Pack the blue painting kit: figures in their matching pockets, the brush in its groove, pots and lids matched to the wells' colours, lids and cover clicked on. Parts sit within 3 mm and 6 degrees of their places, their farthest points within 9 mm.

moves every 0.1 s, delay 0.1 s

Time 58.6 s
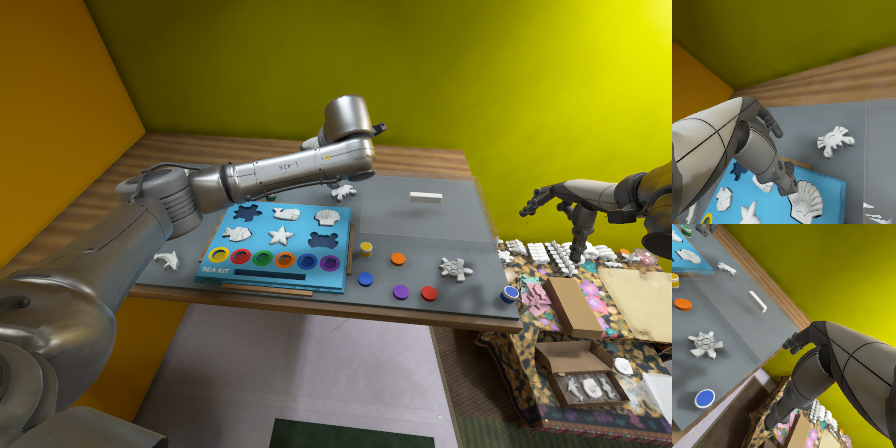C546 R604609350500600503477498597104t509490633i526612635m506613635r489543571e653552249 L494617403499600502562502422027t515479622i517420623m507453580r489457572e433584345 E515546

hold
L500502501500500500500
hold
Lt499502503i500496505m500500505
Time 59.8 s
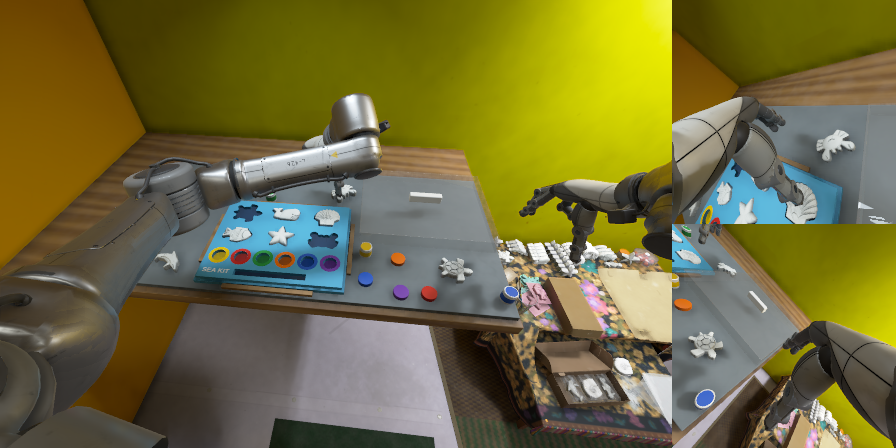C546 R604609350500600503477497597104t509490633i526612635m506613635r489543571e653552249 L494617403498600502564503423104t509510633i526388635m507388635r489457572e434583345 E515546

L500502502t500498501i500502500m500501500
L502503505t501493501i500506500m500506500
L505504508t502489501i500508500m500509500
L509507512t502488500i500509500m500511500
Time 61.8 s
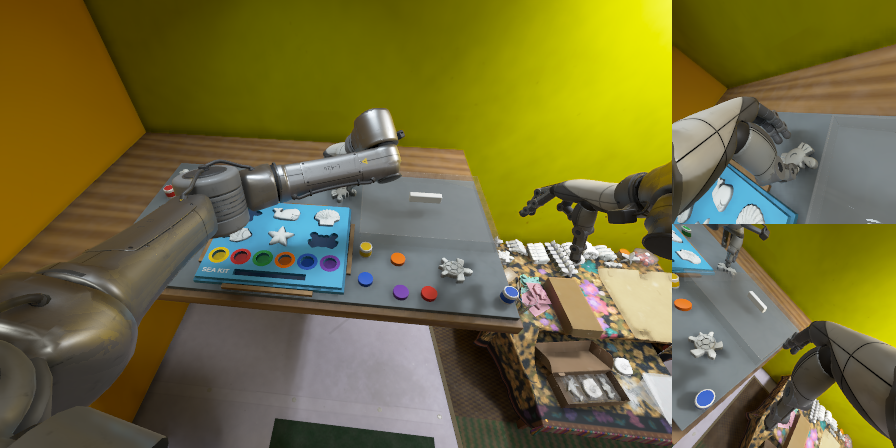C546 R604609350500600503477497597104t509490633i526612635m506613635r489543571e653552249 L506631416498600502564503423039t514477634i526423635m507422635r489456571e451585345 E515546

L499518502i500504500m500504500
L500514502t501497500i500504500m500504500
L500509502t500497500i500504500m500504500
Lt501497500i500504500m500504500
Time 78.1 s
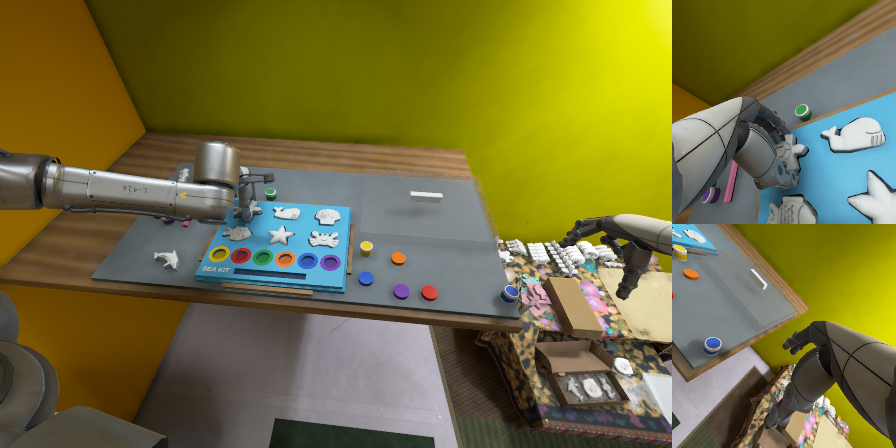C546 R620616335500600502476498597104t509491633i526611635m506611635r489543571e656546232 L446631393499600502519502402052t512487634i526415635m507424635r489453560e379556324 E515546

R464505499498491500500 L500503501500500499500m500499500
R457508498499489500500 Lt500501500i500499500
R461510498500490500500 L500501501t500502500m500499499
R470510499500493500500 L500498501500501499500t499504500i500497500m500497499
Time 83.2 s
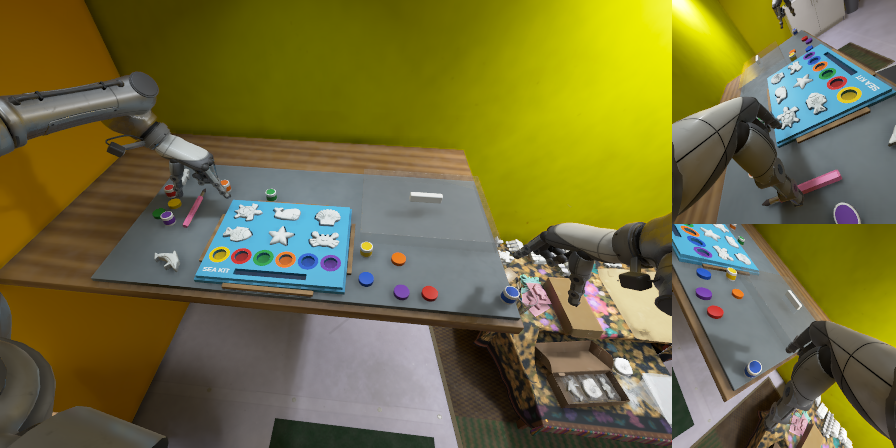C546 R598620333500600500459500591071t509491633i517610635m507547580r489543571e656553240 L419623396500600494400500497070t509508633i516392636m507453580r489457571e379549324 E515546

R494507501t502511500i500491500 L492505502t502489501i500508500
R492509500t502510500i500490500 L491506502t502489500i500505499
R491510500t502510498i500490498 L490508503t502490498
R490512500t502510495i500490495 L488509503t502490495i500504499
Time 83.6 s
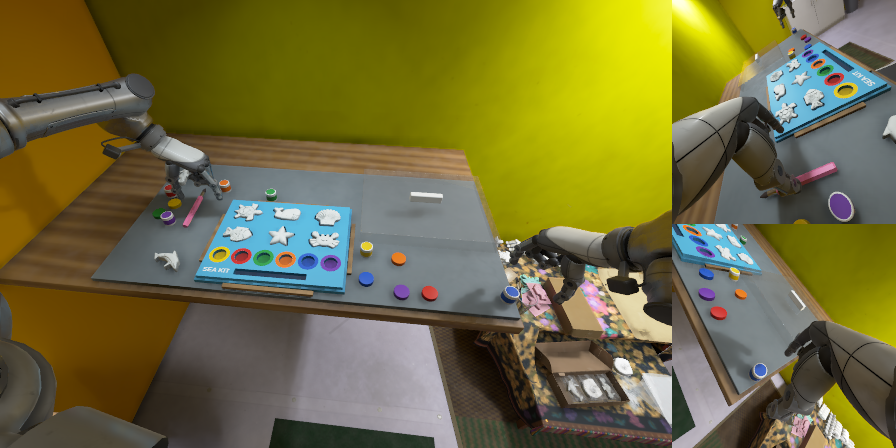C546 R595623333500600500459500591050t511505634i516596635m507547580r489543571e655556241 L415625396500600494400500497050t511494634i516402636m507453580r489457571e379550324 E515546

R489513501t503510492i500490492 L487510502t502491492i499507496
R490512500t502510490i500490490 L488510502t503491490i500510493
R492510500t502508495i500498499 L489510503t502490493i500510490
R494510500t500504500i500497500m500500499r500500499 L490510503t502490496i501509491e495496496
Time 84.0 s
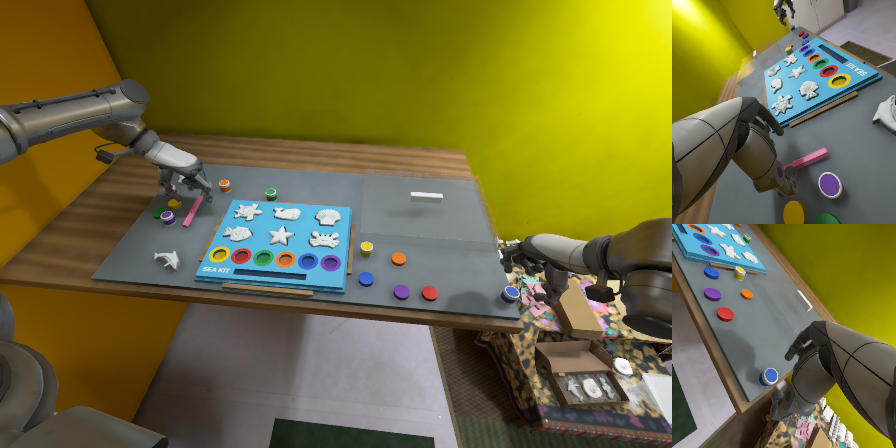C546 R590627332500600500459500591031t514518624i516584626m507547580r489543571e655561243 L410629396501600494400500497032t514481623i516413629m507453580r489457571e379553324 E515546

R497508501t499497502i500499498m501500500r501500500 L492509502i500509495
R499505501t500500498i500497496m501500500 L495509502t499503503i500500501
Ri500498497m500500501 L498507502t499503501i500503499m500500498r500500499
Rt501503498i500501500m499500500r499500500 Lt499506500i501503499m500499500r500500501
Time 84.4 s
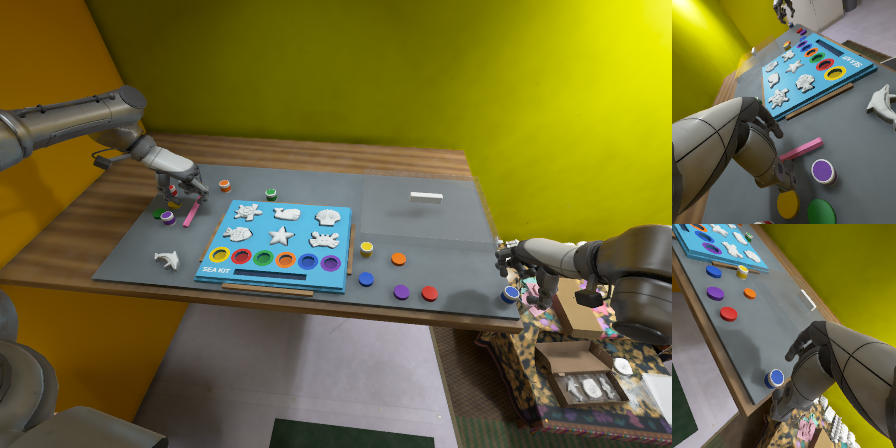C546 R589629332500600500459500591030t514519623i516582624m507547580r490543571e654563244 L407632397500600494400500497027t515479624i517419625m507453580r489457571e380554325 E515546

Rt500502501i501498499m499500499r499500499 Lt500500498i500502499
Rt500499500i500500499m499500500r499500500 Lt500498499i500502500m500500501r500500501
Rt500499500i500501500m501500500 Lt501496499i500502500
Rt500502499i500498500m501500500
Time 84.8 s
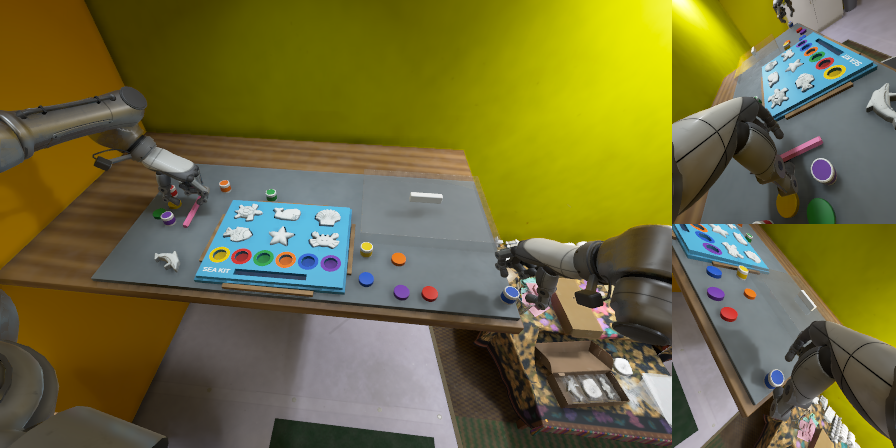C546 R589629332500600500459500591029t514519623i517582623m506547580r489543571e654563244 L407632397500600494400500497025t515479623i517423624m507453580r489457572e380554325 E515546

Rt500500499i500499500 Lt501496500
Rt500501499 Lt500498499i500503499r500500499
Rt500504499i500496499m500500499r501500499 Lt500499500i500501500
Rt500499500i500499500m499500500r501500500 Lt500499500i500499500
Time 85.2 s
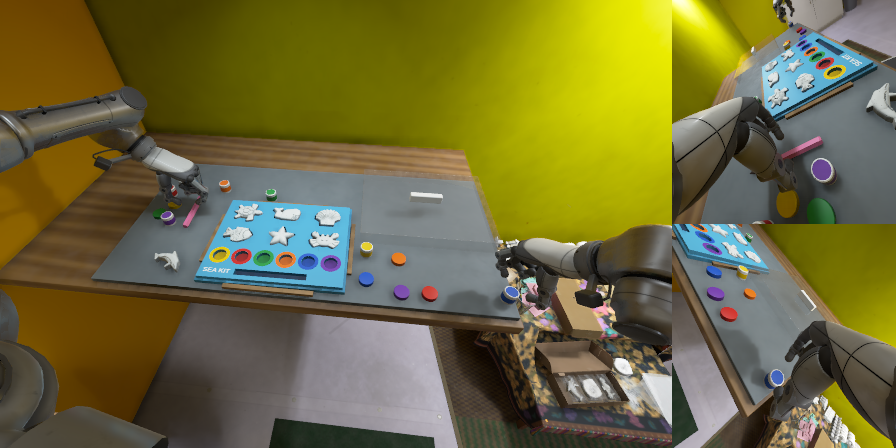C546 R589629332500600500459500591027t515521622i517580623m507547580r489543571e654563244 L407632397500600494400500497020t515475622i517425623m507453580r489457571e380554325 E515546

Rt500502500i500497500 Li500499500
Rt500499500i500502500
R501503501t500501500i500499500 L500502502t500499500i500502500
R501509501t501504500i501496500 L500506502t501495500i501504500
R501516501 L501511502i501504500
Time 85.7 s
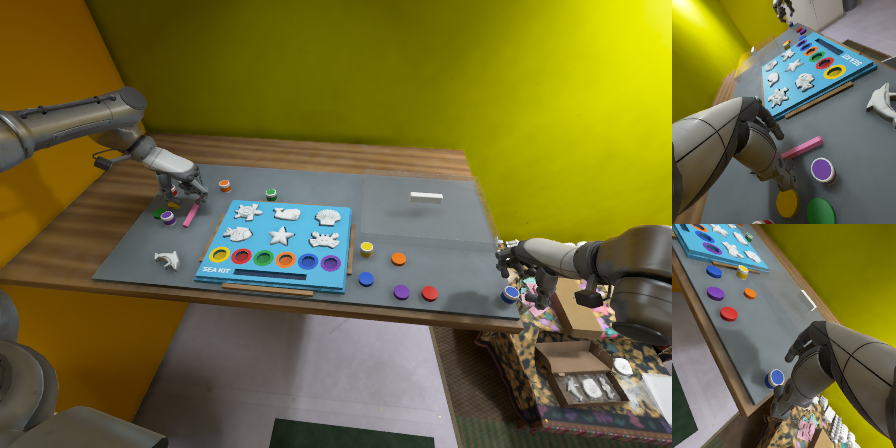C546 R589630332500600500459500591024t515522622i517577623m506547580r490543571e654564244 L407633397500600494400500497018t516473622i517426623m507453580r489457571e380554325 E515546

R501518501t501505500i501496500 L501513502t501495500i501505500
R501516501t501504500i500496500 L501512502t501495500i500504500
R501512501t501504500i500496500 L500510501t501495500i500504500
R501509501t501504500i500496500 L500508501t501495500i500504500
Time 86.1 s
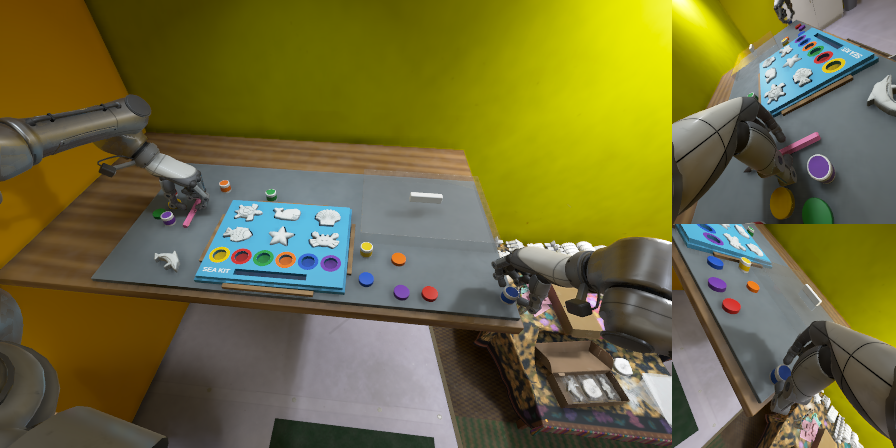C546 R589636332500600500459500591015t516528622i518572623m506547580r490543571e653568244 L407637397500600494400500497009t517467622i518431623m507453580r489457571e381557325 E515546

Rt500504500i500496500 L500507502t501495500i500504500
R501503501t500499500i500496500 L500506502t501495500i501504500
Rt500501500i500498500 Lt501496500i501505500
Rt500505499i501496498m500500498r500500498 Lt501495500
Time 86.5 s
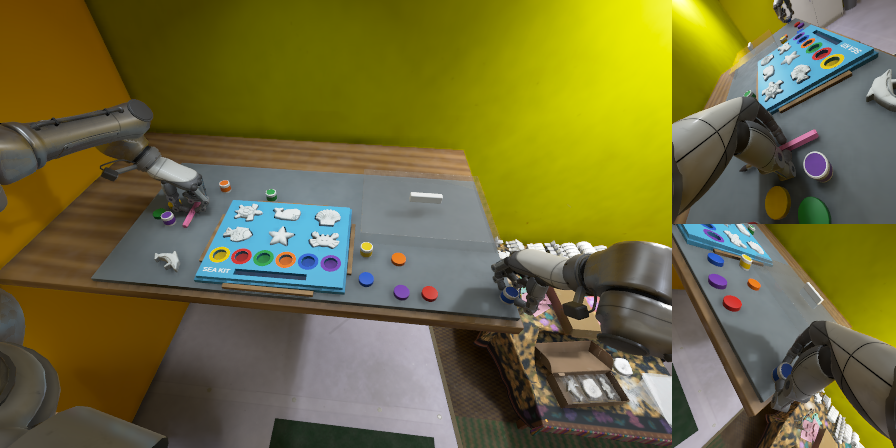C546 R589637332500600500459500591013t516529622i518570624m506547579r490543571e653569244 L407639397500600494400500497001t518461622i519436624m507453580r489457571e382558326 E515546

Rt500509498i501494497m501500496r500500497 Lt500499499i500501499
Rt500508498 Lt500496499i500503498m500500498r500500499
Rt500508498i501493497m500500497r500500497 Lt500496498i500504497m500500497r500500497
Rt500507499i501493498m500500497r500500497 Lm500500496r500500497
Rt500507499m500500497r500500497 L500501502t500496499m500500497r500500497
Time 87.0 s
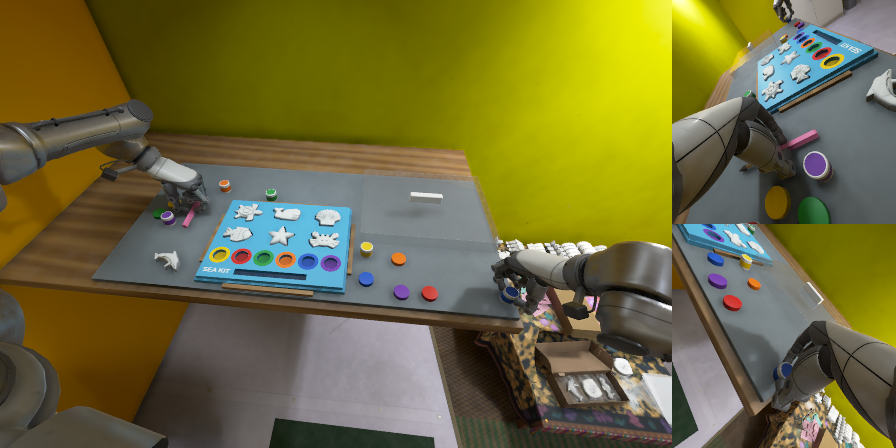C546 R589637332500600500459500591011t516531622i518570623m507547575r490543567e653569244 L407639397500600494400500497000t518460622i519436623m507453578r489456569e381558326 E515546

Rt500507498m500500497r500500497 L500493502t500496499i500504499m500500497r500500497
Rt500507498m500500497r500501497 L502484500499501500500t500496499m500500497r500499497
L510479492498508500500t500495498i501504499
Rt500507498m500500497r499501497 L520479483497517500500t500494498i501505498m500500497r500499498
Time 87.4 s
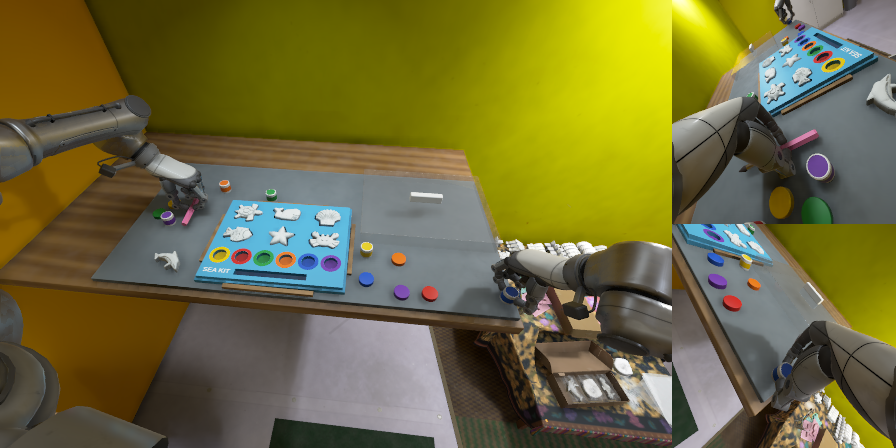C546 R589637332500600500459500591011t516531622i518570623m507547571r490544563e653569244 L408634396500600494400500498000t518460622i519437623m507453574r489456565e380555325 E515546

L530483475497525501500t500493498i501506498r500499498e494482496
L536489469497531501500t500493497i501507497m500500497r500499497e497485498
Rt500507498m500501499r500502499 L538494466496533501500t500493497m500499497e500489500
L538496465496533501500t500492497i501508497r500499498e501493502
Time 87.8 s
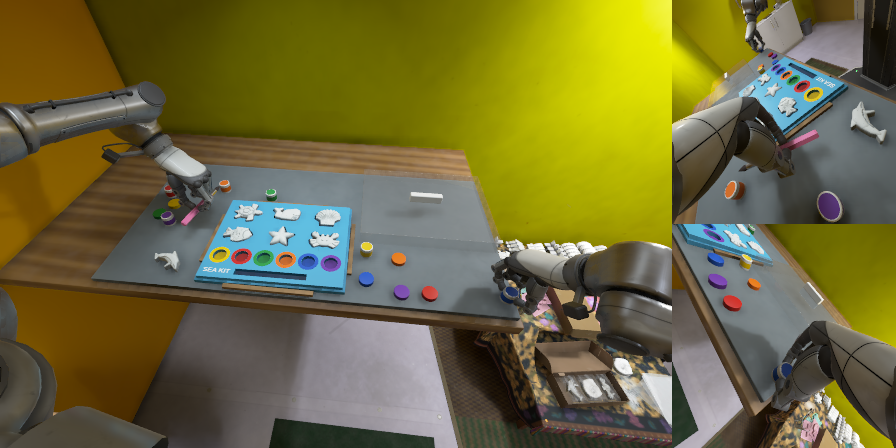C546 R589637332500600500459500591011t516531622i518570623m507547569r489545561e653569244 L420627384496600491406499535000t518460622i519437623m507453571r489455562e381551326 E515546

L539498465496533501500t500492497m500499498e504493503
L539500464496533502500
L540500465497533502500
L539502464497533502500
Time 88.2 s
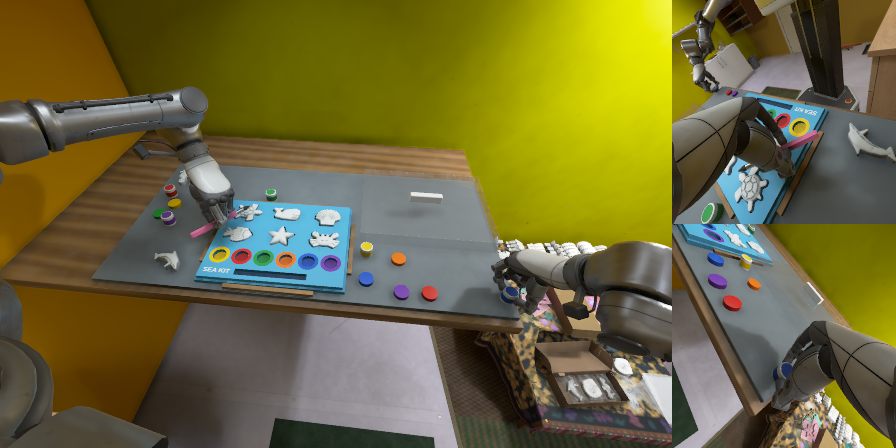C546 R589637332500600500459500591012t516531622i518570623m507548568r489547560e653569244 L436626369489599491433499574000t518460622i519437624m507452568r489454561e386551330 E515546

Rt500507498m500501500 L538503464497533503500
Rt500507498 L538505465498533503500e518499514
Rt500507498 L536506467498531503500e519501514
Rt500507499 L532507471498527503500e519503513
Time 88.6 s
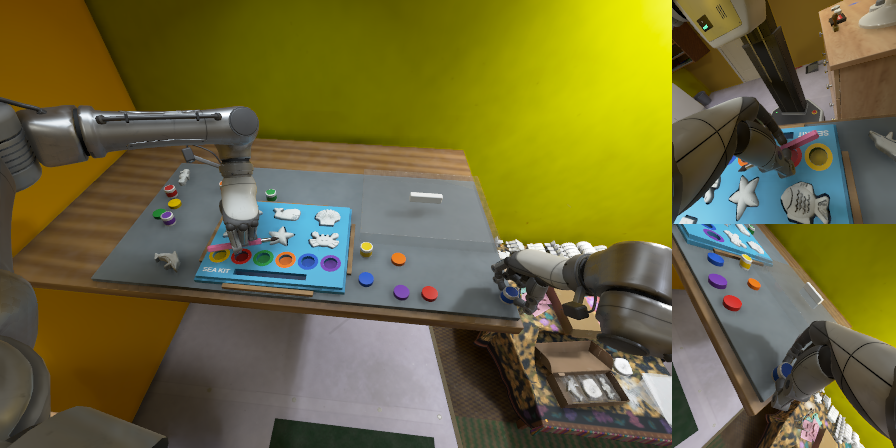C546 R589637332500600500459500591012t517531622i518570623m507549568r489547560e653569244 L451627354481598496475499597000t518460622i519437624m507452568r489454561e395553337 E515546

Rt500507499 L523510479499519502500t500492497r500500499
Rt500507498 L515512487499512500500t500492497
Rt500507498 L507509494499506499500t500492497
Rt500507498 L502505499t500492497
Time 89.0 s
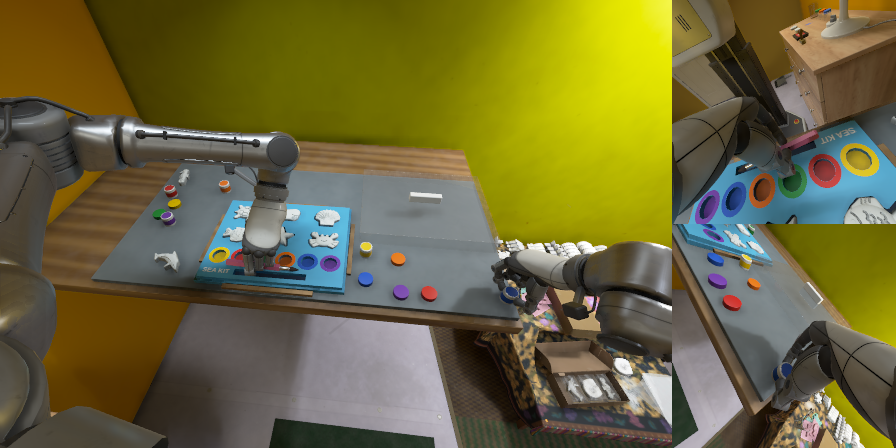C546 R589637332500600500459500591012t516531622i518570623m507549568r489547560e653569244 L459630345478598500501500600000t518460622i519437624m507452568r489454560e401556341 E515546

Rt500507498 Lt500492497
Rt500507498 Lt500492497
Rt500507498 Lt500492497
Rt500507498 L500503501t500492497
Rt500507498 L500505501t500492497
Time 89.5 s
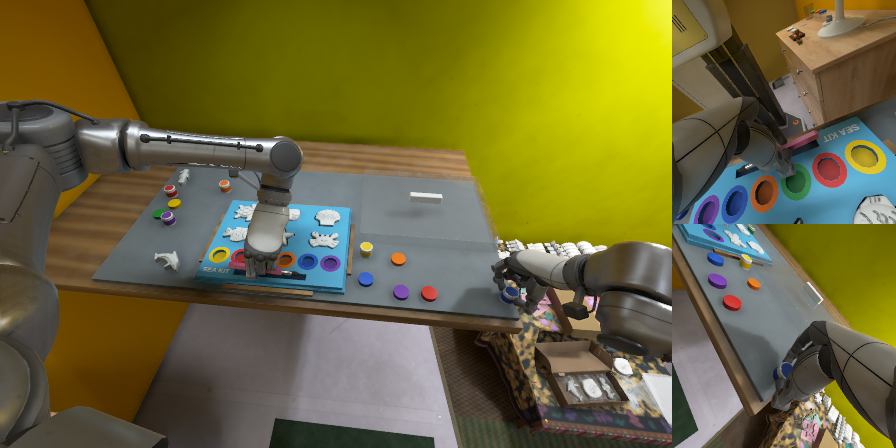C546 R589637332500600500459500591012t517531622i518570623m507549568r489547560e653569244 L459631345479598500501500600000t518460622i519437624m507452568r489454560e401557340 E515546

Rt500507498 L500507502t500492497
Rt500507498 L501508502t500492497
Rt500507499 L501510501t500492497
Rt500507499 L500510501t500492497
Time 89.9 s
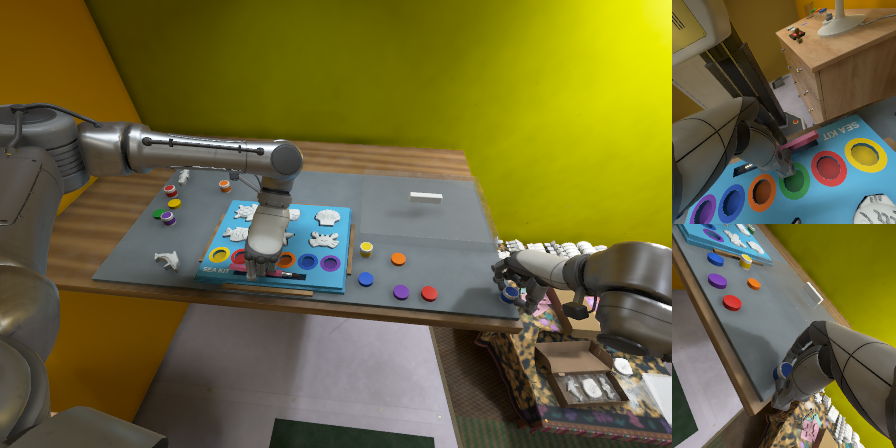C546 R589637332500600500459500591012t517531622i518570623m507549568r489547560e653569244 L460633345479598500501500600000t518460622i519437624m507452568r489454560e402558341 E515546

Rt500507498 Lt500492497
Rt500507498 Lt500492497
Rt500507498 Lt500492497
Rt499507498i501492497 Lt500492497
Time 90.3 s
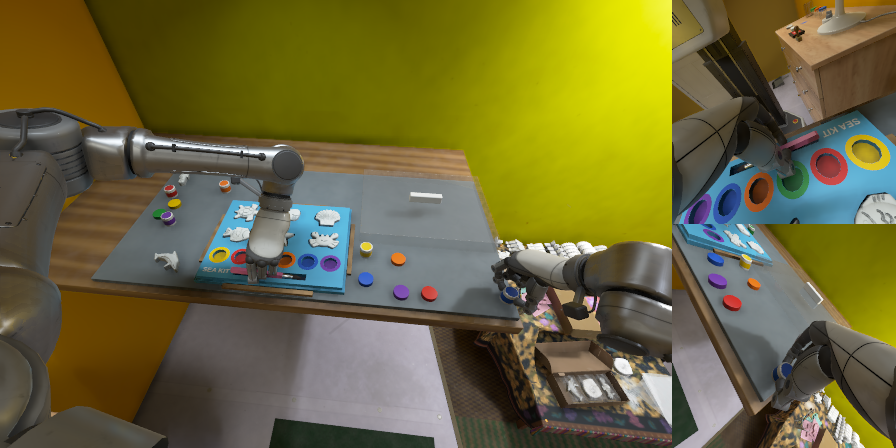C546 R589637332500600500459500591012t516531622i518570623m507549568r489547560e653569244 L459635345479598500501500600000t518460622i519437624m507452568r489454560e402559341 E515546

Rt499507498 Lt500492497
Rt499507498 Lt500492497
Rt499507498 Lt500492497
Rt499507498 L500503501t500492497
Rt499507498 Lt500492497
Rt499507498 Lt500492497
Rt499507498 Lt500492497i501507497
Rt499507498 Lt500492497
Rt499507498 Lt500496499i501504499
Rt499507499 L499503501t500500501i500501500
Rt499507499 Lt500501500i500499500
Rt499507498 L498503502
Rt499507498 L497503502t500502500i500498500
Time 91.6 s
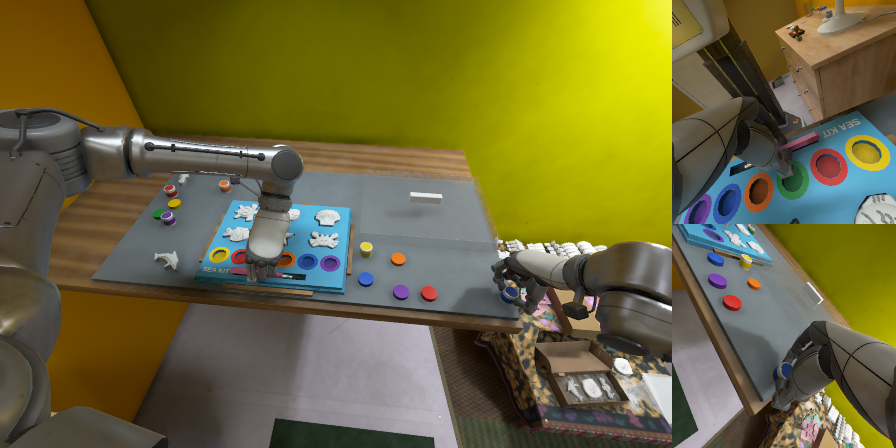C546 R589637332500600500459500591012t516531622i518569623m507549568r489547560e653569244 L459635345479598500501500600000t518461622i519437624m507452568r489454560e401559340 E515546

Rt499507498 L496502502
Rt499507498 L491501502500500499500t499506500i499494500m500500501r500500501
Rt499507498 L483501503500500496500t498510500i498491500m500501506r500502505
Rt499507498 L476501503500500494500t499508500i499492500r500501506
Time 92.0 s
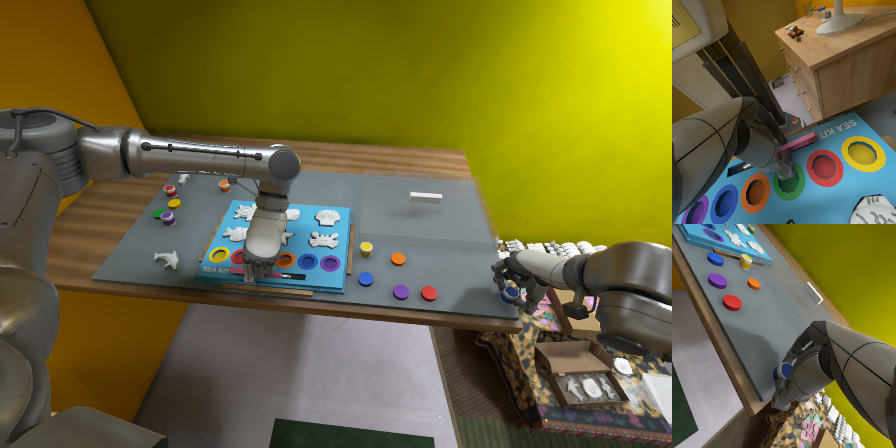C546 R589637332500600500459500591012t516531622i518569623m507549568r489547560e653569244 L456635345480598500501500600006t517464622i518433623m507452569r489454561e398558338 E515546

Rt499507499 L474501503500500493500t500503500i500498500m500500507r500501506
Rt499507499 L474501503500500493500m500500506r500501506
Rt499507498 L474501502500500492500i500502500m500500505
Rt499507498 L478502498500500492500r500501503
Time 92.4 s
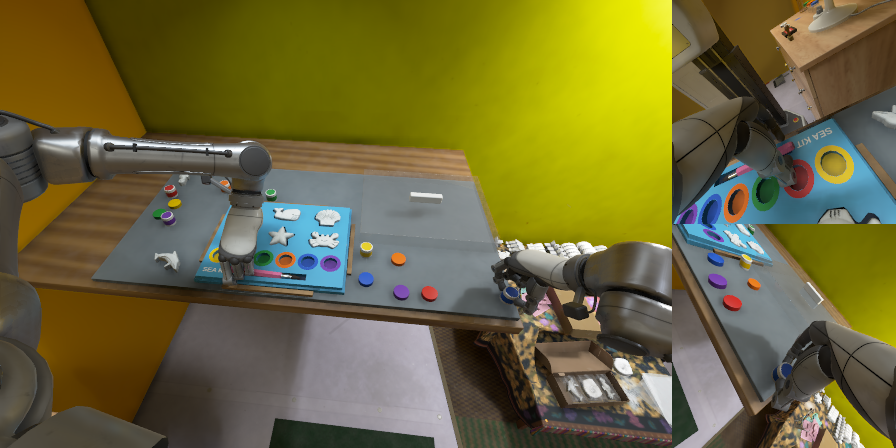C546 R589637332500600500459500591012t516530622i518569623m507549568r489547560e653569244 L446635346491600500501500600013t516470622i518428623m507453578r489456569e387555331 E515546

Rt499508498 L486502494499500493500m500500502
Rt499507498 L495501492499501495500r500500501
Rt499507498 L501501492
Rt499507498 L504502494
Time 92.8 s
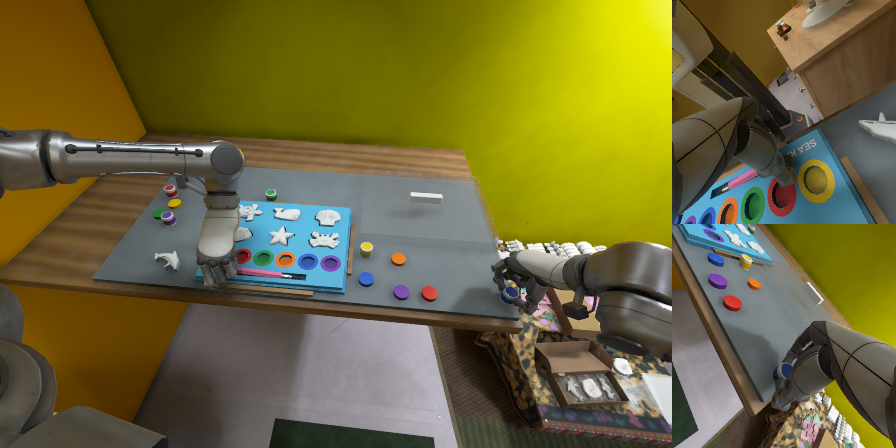C546 R589637332500600500459500591012t516531622i518569623m507549568r489547560e653569244 L442635343500600500502500600012t516469622i518429623m507453580r489457571e382554326 E515546

Rt499507498 L507502497500499500500
Rt499507498 L509502500
Rt499507498 L509502501
Rt499507498 L507502501e500494500
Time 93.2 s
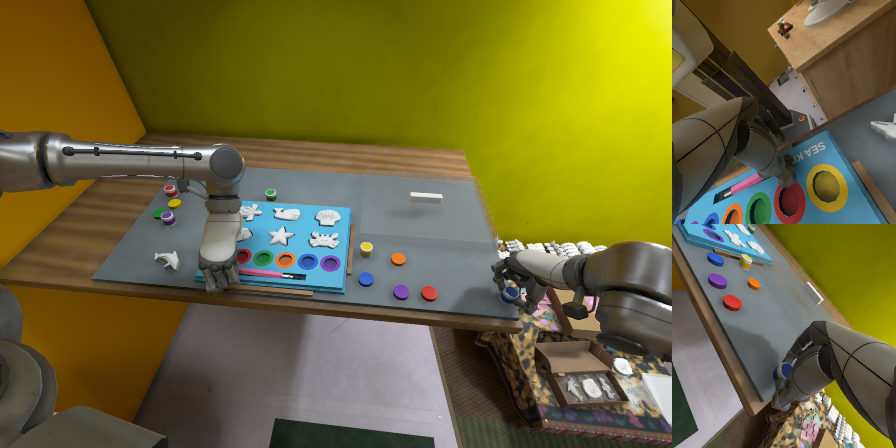C546 R589637332500600500459500591012t516531622i518569623m507549568r489547560e653569244 L444635342500600500501500600012t516469622i518429623m507453580r489456571e383555327 E515546

Rt499507499
Rt499507499 L502501501
Rt499507498
Rt499508498
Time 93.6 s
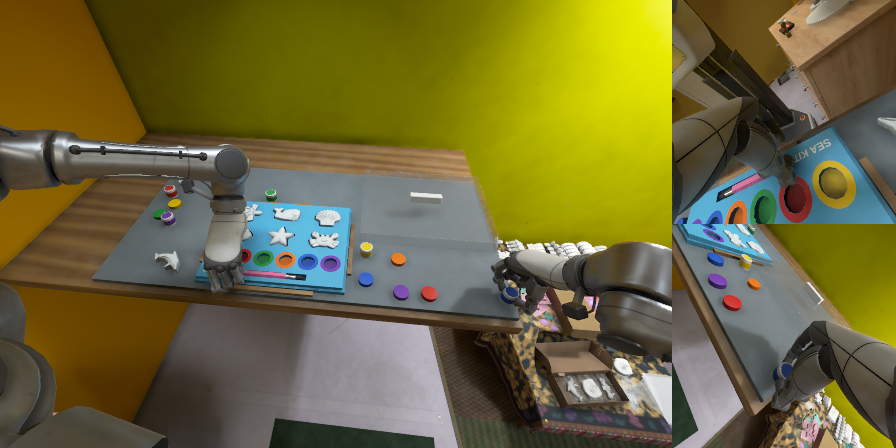C546 R589637332500600500459500591012t516530622i518569623m507549568r489547560e653569244 L446635342500600500501500600012t516469622i518429623m507453580r489456571e384554328 E515546

Rt499508498
R500501501t499507499i501493498 L500501501t500502500i500498500
R498494502t499507499i501494498 L498500501t499506500i499495500
R492487503t499506499 L497497503t499509500i499492500
R478487505t499506498 L499491509500496500500t499508500i499493500
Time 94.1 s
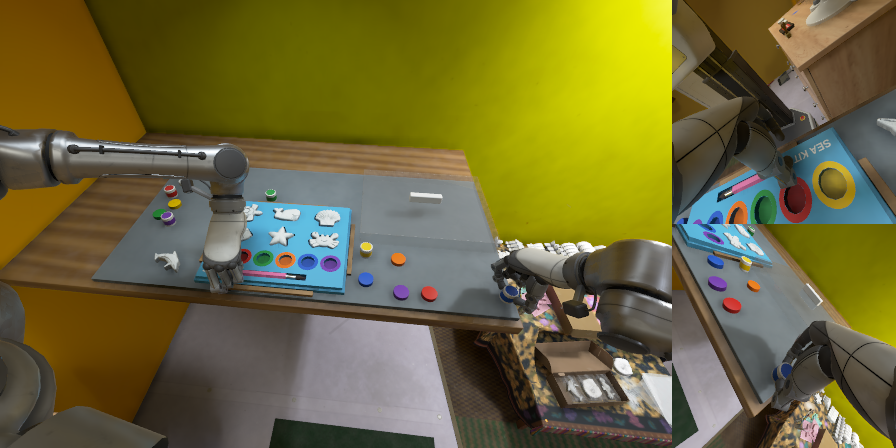C546 R587634333500600501459500591012t516530622i518570623m507549568r489547560e653568245 L445634342500600500501500600020t516474622i517424624m507453580r489456571e383553328 E515546

R464490508499500500500t499506498e493507522 L502486519500489500500
R454493511t499506498e489512531 L505488535500479500500
R449495512t499506498 L508492548500471500500
R447496512t499506499i501495498 L510495555500467500500
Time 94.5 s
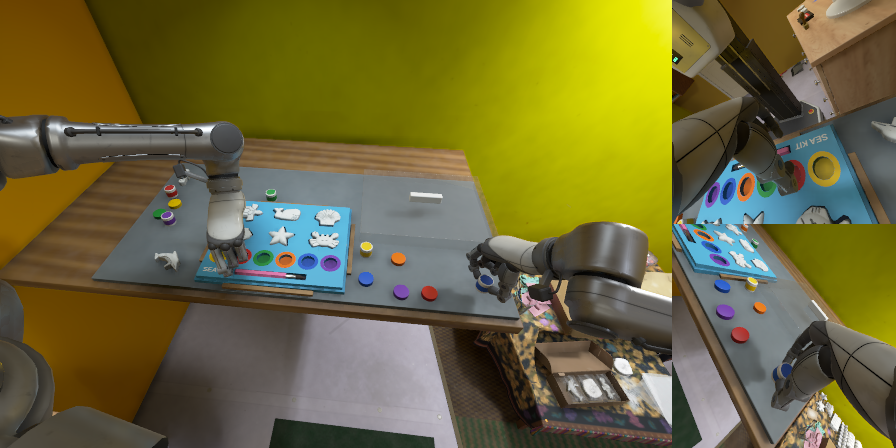C546 R569630336500600500459500591012t516530622i518569623m507549568r489547560e648573259 L447628355500600500474500596027t515479622i517420624m507453580r489456571e385552329 E515546

R447496511t499506499 L511497557500465500500
R447497511t499506499 L510498558500465500500e507498506
R447498511t499506498 L510499558501465500500e509497507
R447498511t499506498 L511500558502464500500e508497506
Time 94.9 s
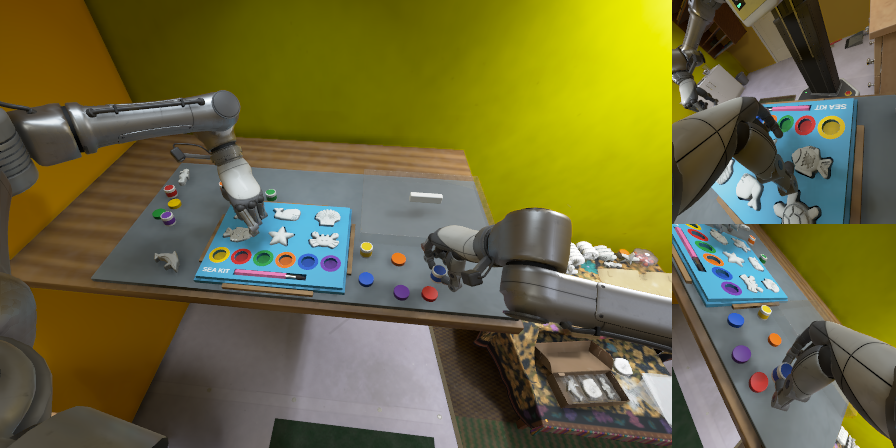C546 R547628340500600499459501591012t516530622i518570623m507549568r489547560e635582276 L451626378500600499430501572027t515479622i517420624m507453580r489456571e391553334 E515546

R448499512t499506498 L510501558502464500500
R447499512t499505499e460509537 L510502558501465500500
R447500511t499505499e457507535 L510504555501467500500
R448500511t499505499e456506532 L509508545502473500500
